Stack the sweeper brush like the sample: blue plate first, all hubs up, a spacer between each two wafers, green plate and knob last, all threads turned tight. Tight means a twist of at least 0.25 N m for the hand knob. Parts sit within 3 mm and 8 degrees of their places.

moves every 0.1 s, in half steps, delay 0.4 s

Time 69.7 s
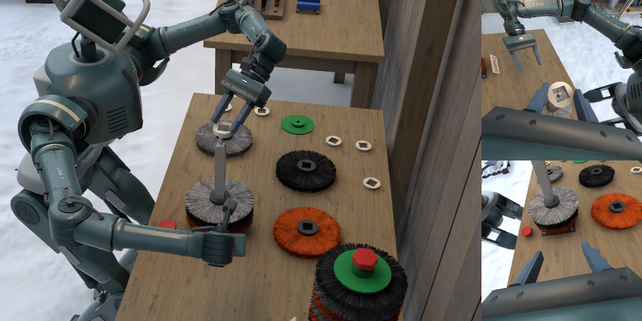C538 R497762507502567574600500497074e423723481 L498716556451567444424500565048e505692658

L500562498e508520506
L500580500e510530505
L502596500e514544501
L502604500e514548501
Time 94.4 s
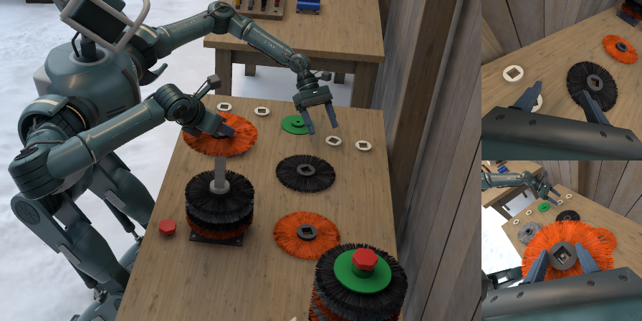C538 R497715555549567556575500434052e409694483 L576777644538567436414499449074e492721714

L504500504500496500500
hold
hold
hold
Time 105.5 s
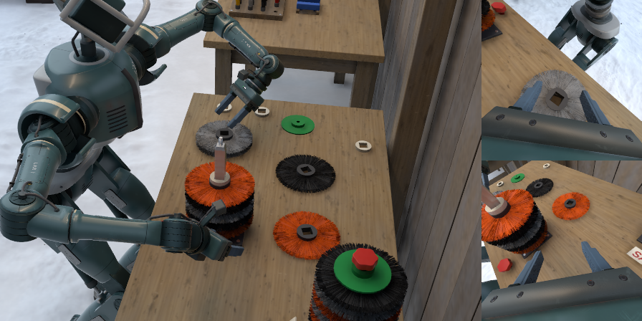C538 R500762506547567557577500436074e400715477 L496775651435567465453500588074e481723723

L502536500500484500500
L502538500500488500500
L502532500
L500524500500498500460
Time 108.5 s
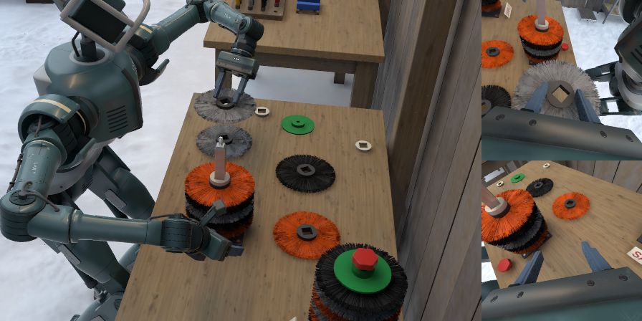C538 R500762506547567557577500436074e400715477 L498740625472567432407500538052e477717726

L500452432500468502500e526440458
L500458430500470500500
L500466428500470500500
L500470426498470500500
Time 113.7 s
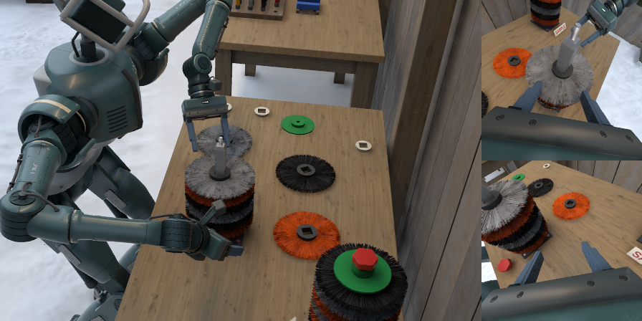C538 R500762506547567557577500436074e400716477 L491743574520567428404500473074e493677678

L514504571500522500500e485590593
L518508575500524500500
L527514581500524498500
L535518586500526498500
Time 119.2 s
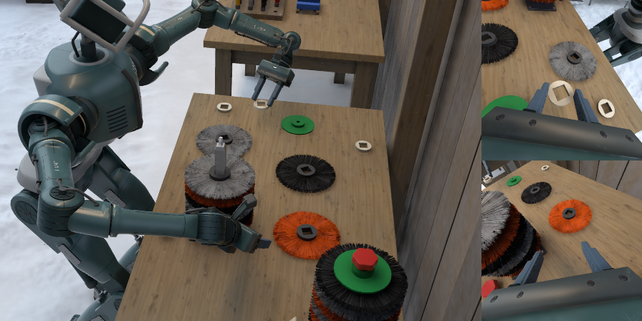C538 R519767517545567559579500438074e421715481 L526774676458568440418500557048e478721726

R574530568500498500500 L486442405500504500500
R568532568 L486444403
R558532565 L484444403498504500500
R541526552500498498500 L484444401
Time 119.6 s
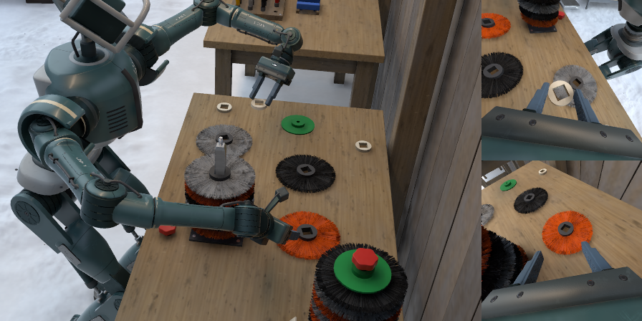C538 R537772529544567560580500440074e440718490 L523761656456567441420499560048e481718723

R526516535 L484446401500502500500
R513506513500500500500 L482448401500502502500e537464444
L482448401e534458438
R500500500 L482450401498502500500e530460436
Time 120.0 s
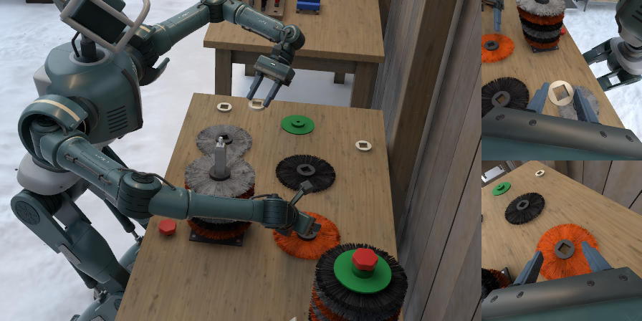C538 R551778543543567560581500441074e455724504 L520749636454567442421500562048e488712716

L480452401498502500500
L480452399498502500500
L478452399500502500500
L476456399500502500500e517466421
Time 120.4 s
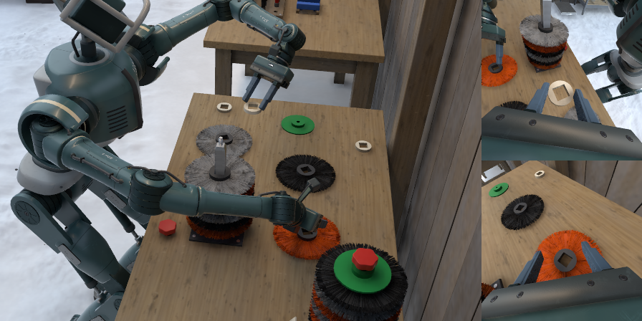C538 R555780548543567561582500442074e459726508 L517738615453567443422499563048e496704704

L474458399500502500500e513466417
L470458398498502500500e509470413
L466462400498502500500e503472414
L460468402
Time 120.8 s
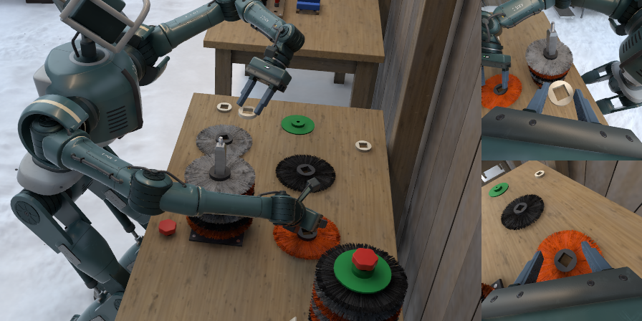C538 R555780548543567561581500442074e459726508 L513727593452567444424499564048e502697689

L459476408500502500500
L462488432
L471498458
L485500483
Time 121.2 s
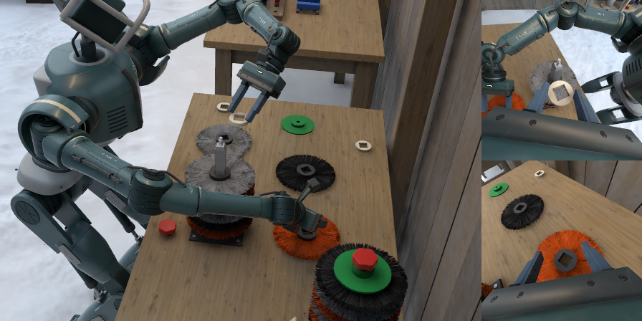C538 R555781548543567561581500442074e459726508 L506719572451567444425500566048e503690671

L494500496
hold
hold
hold
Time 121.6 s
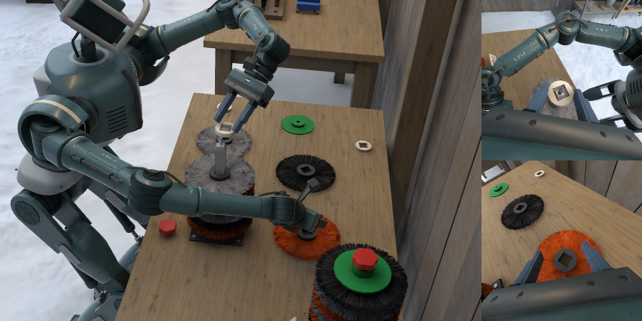C538 R555780548543567561582500442074e459726508 L499716557451567445425500567048e503688658

R500512500 L496516498
R500526500 L492532496
R500542500 L492546496
R500548500500502500500 L496552498e506514508
R500542500 L498560500
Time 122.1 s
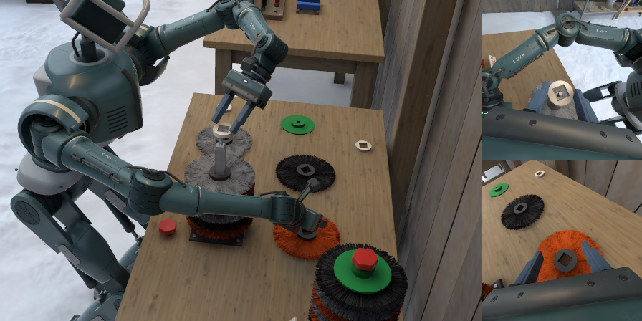C538 R555780548543567561582500442074e459726508 L498716556451567445425500567048e503688658

R500526500500500500460 L500566500
R500514500500500500460 L500578500
R500506502500500500460 L500582500
R500502500500500500460 L498566500
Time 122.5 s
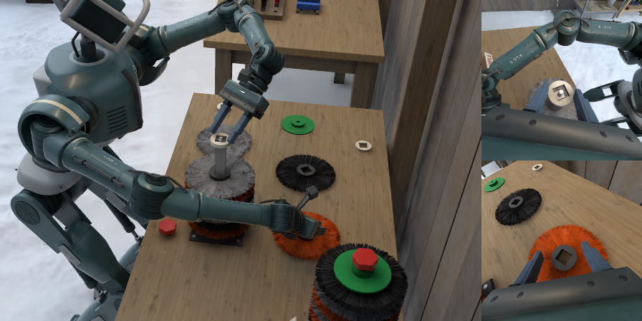C538 R555788548543567560581500442074e459731510 L497724556451567445425500567048e504691658

R500500500500500500460 L498540500
R500500500500500500490 L500518500
R500500500500500500490
R500500500500500500490
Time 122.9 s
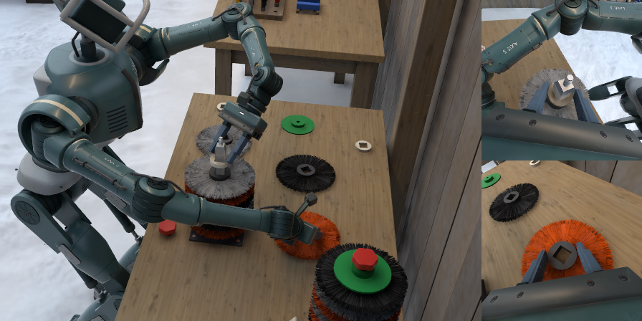C538 R555792548543567560581500442054e459733510 L497740556450567445426500567048e507698659

hold
hold
hold
L500502500500500500526
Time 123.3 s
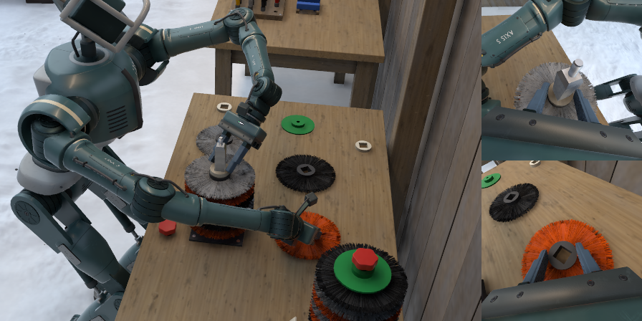C538 R555792548543567560581500442053e459733510 L497745556450567445426500567048e508700659

hold
hold
L500498500
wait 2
R500490500
R500474500
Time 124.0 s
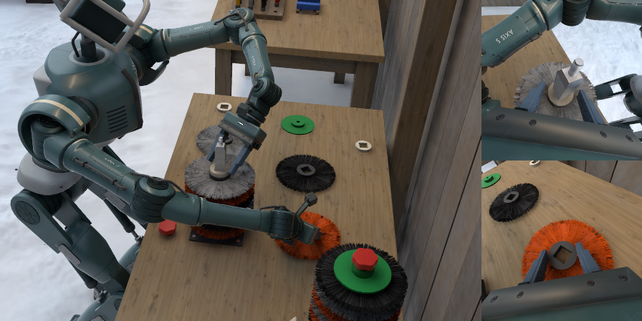C538 R555792548543567560581500442053e459733510 L497746556450567445426500567068e508700659

R498446498500502500500 L504498508e498494506
R496416498e489438479 L515492519e497490516
R492392498500502498500 L532486540
R488384501500502500500 L552480563
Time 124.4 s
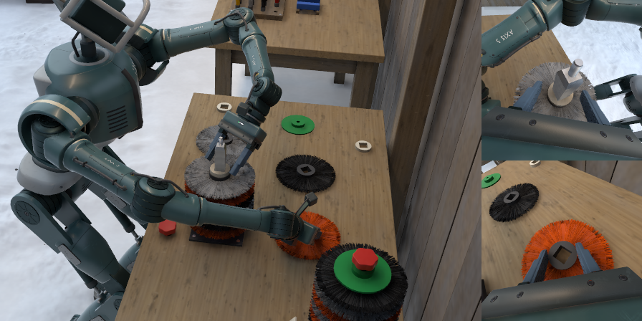C538 R555792548543567560581500442053e459733510 L497745556450567445426500567074e508700659

R484388501500504500500 L563478580
R482386501500504500500 L563480590
R474386502500506500500 L560486597500500500500e490504569
R468388502500506500500 L556492599500498500500e488504567
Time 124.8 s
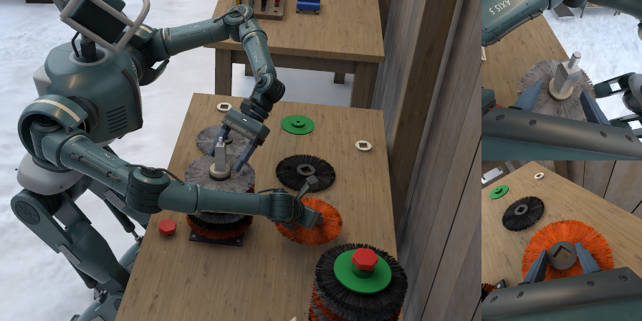C538 R554775548544567560580500440053e457722506 L500744560450567445426500567074e508699662

R462394502500506500500 L550498601e486508565
R456394503500508500500e451428489 L544508606e482514569
R446400503500508502500e443430487 L536514608500498500500e480518569
R434406506500510502500e435434486 L528520609e476520572
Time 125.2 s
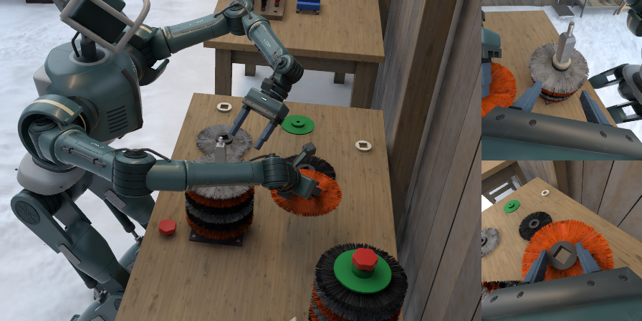C538 R550751548546567558578500438053e451707502 L513740579451567445425500566074e507701676

R422418507500510500500e425442482 L520528609502498500500e472522570
R412430509500512500500 L512534607502498500500e468524568
R404446510500512500500 L504536606500498498500e464528568
R395464512500512500500 L498542606500496498500e458528569
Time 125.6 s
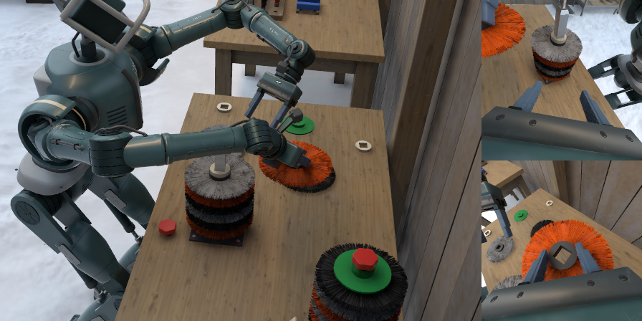C538 R539727549550567555574500433053e437689498 L523741604451567443424500565074e502704695

R393488512500512502500 L492544605e454530565
R393506512500512502500e412506471 L486544603502496500500e450528561
R407514512500508502500e432528466 L480548603502496500500e443530559
R434514508500506500500e458532472 L476548600500494500500e439530558
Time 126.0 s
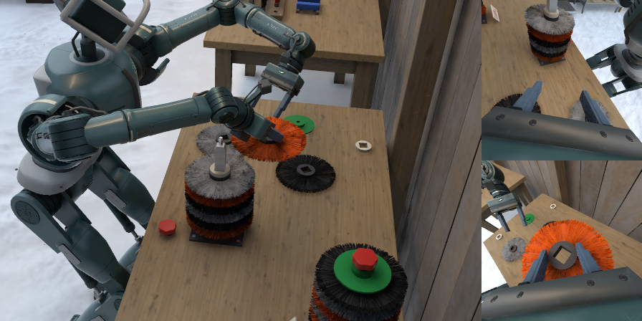C538 R523714551555567551568500427053e423680496 L525747623452567443423500564074e496709706

R464512506e479524483 L472550598500494500500
R486506503 L466550596502494500500
L462548594502494500500
L458546595500494500500
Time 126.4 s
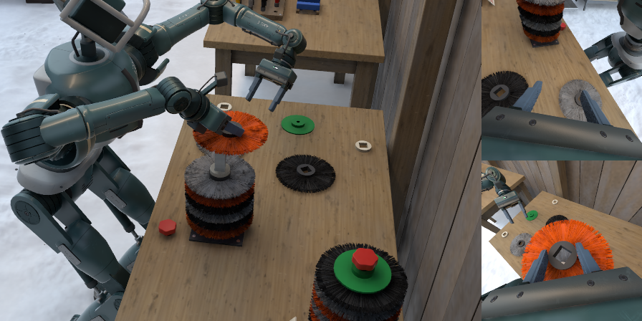C538 R501714554558567546562500422053e405680490 L522757645454567442421500561074e485715719

L454544595500494500500
L449542593502494500500
R500500500 L449538591502492500500
L445534589500492500500
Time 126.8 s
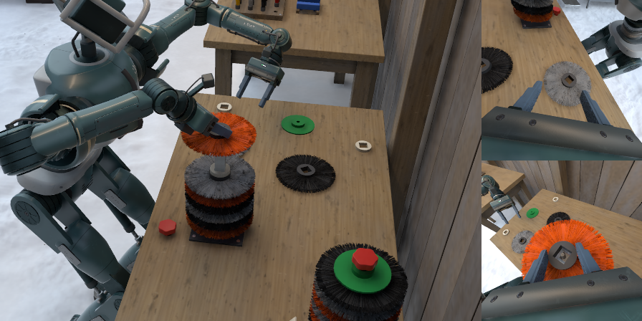C538 R496715554559567545561500421053e402684488 L515767666457567439418500558074e471722730

L452526575500492500500e431524512
L465518554e452524505
L480510531502498500500e474514502
hold
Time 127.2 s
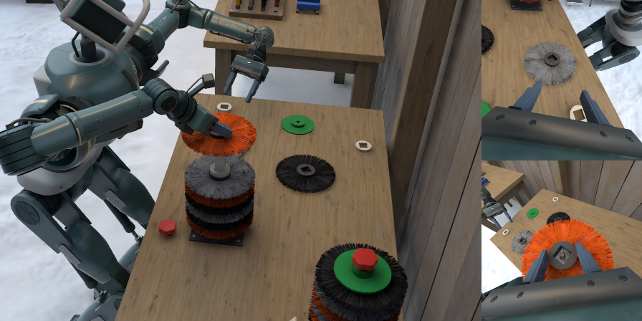C538 R496715554559567546561500421053e402684488 L505776685461567437415500553074e454728737

L498502502
hold
L500500500
hold
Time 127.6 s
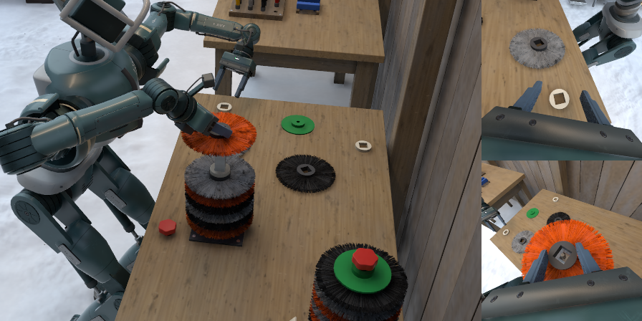C538 R496715555559567546561500421053e402683488 L497780697463567436413500550074e443733738

hold
R502512504 L498508498500504500500
R505528510 L498520498500508500500
R505544510 L498540498500512500500
R504550508e514516495 L498552498500514500500
R502556504e513526489 L498546498e528486496
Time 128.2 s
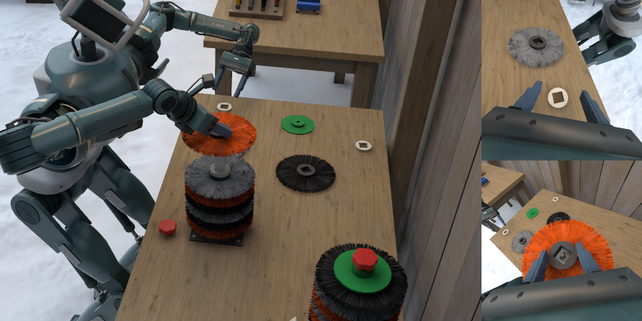C538 R496715554559567546561500421053e402683488 L496781698463567436413500550074e443732738

R500560500 L500532500500504500460e518482499
R498566498 L500516500500500500460e510492497
R498572500e517530487 L502508500500500500460e504500500
R498560500e517534487 L502502500500500500460
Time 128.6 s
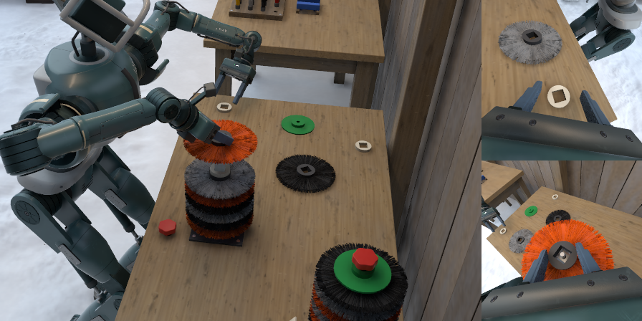C538 R497723556559567545561500421053e404684487 L496788697458567439418500557074e447731738

R500540498e512528491 L498502500500500500460
Re506512496 L500498500500500500490
R500504500 L500500500500500500490
R500502500 L500500498500500500490
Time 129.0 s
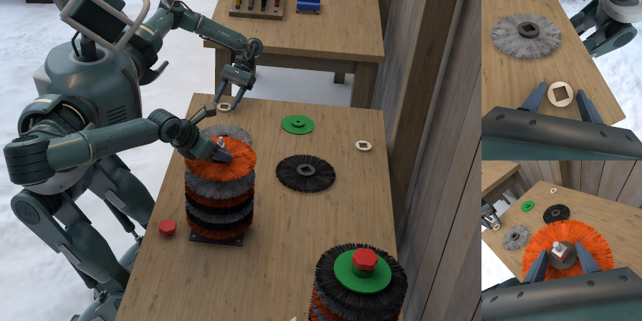C538 R497737556559567546561500421053e407689485 L496792697457567440418500558055e449729738

hold
hold
hold
R500502500500500500521 L502484492
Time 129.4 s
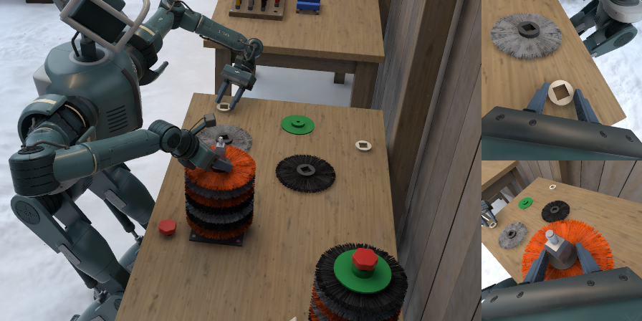C538 R497742556559567546561500421053e408693484 L496792697457567440419500558048e450729738

L503466480500502500500
L508446457
R500498498 L512432435500504500500
R489494491 L515426419
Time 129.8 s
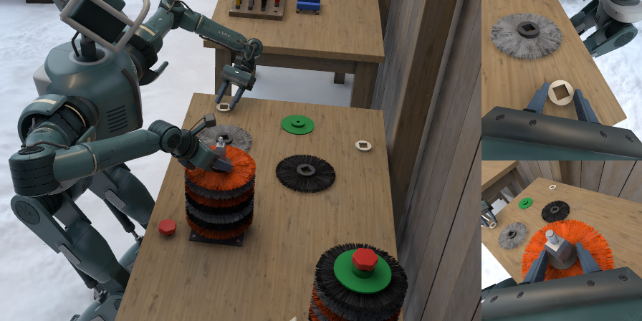C538 R497742556559567546561500421053e408693484 L496792697457567440418500558048e449729738

R477490481 L517426413498504502500
R456482465500496500500 L517428409
R441474447500494500500 L517432407500502500500
R434466434500492500500 L517434407500502500500
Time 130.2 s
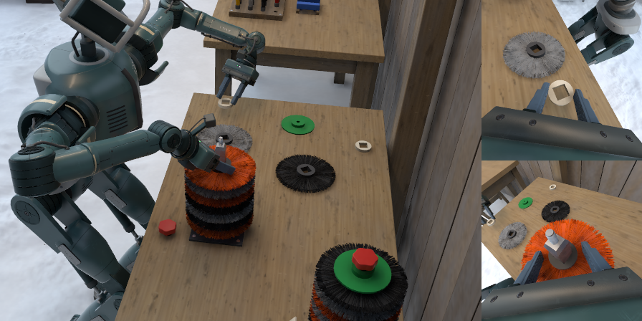C538 R497742556559567546561500421074e408693483 L498780687456568441420500560048e450729738

R438464428500490500500 L516436405
R457466418500488502500 L516438405498502500500
R481468411500488502500 L514440403
R521476417500486500500 L514440401
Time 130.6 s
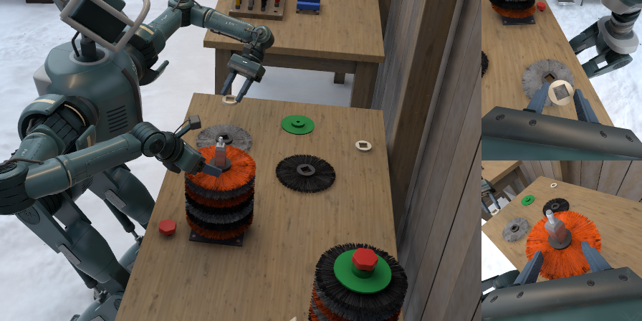C538 R487738547558566547563500422074e396701480 L502766667455567442421500561048e459726735

R558488428498486500500e538466500 L514442403e565458454
R583502445498490500500e566450502 L514444403498502500500
R591510455500492500500e578454505 L512444401
R592520459500492500500 L508446399
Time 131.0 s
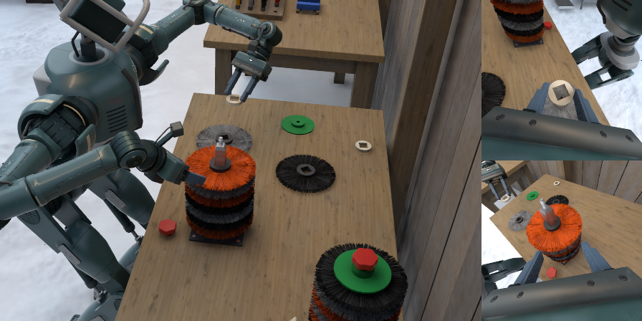C538 R480731530554567552569501428074e382713478 L505752647454567442422500562048e472721729

R583524455500494498500 L510446397500500500500
R545524449500496498500 L506448397
R505522446500498500500 L504450398500502502500e545458421
R479512457 L500450396e539456416
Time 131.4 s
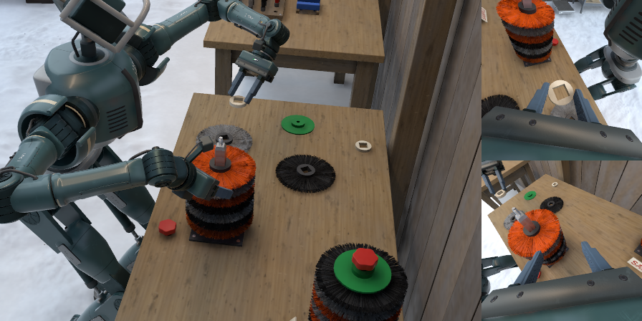C538 R496732519549567556575501434074e394705478 L507740626453567442422500563048e486712718

R474508471 L498454394
R483504487 L496458394
L492458394498500500500
L484462393e517470407
